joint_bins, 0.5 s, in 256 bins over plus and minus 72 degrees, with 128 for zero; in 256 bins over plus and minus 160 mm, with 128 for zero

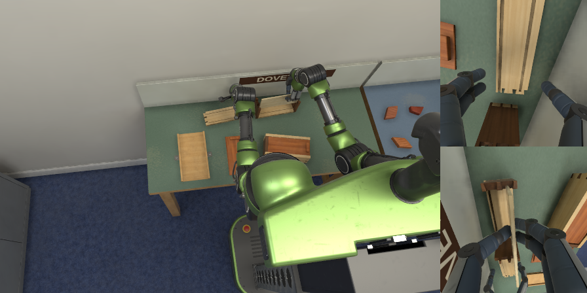R joints -16 21 86 -1 -72 -168, 617 -52 988, -11 10 -99, -99 -11 10, 0, tips 0 -10 145, 12 6 145, -12 6 146. L joints -6 15 79 -10 -56 -165, 632 182 905, 0 0 -100, 99 12 0, 83, tips 0 51 146, 12 -49 147, -12 -50 147. Torso joints 748. Base. Camera -71 389 2256, 36 -8 -93, -13 -99 3

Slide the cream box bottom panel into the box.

128 127 117 128 141 128 0 128 128 128 128 128 128 128 128 128 128 128 128 128 128 128 169 128 128 128 128 128 128 128 128 128 128 128 128 128
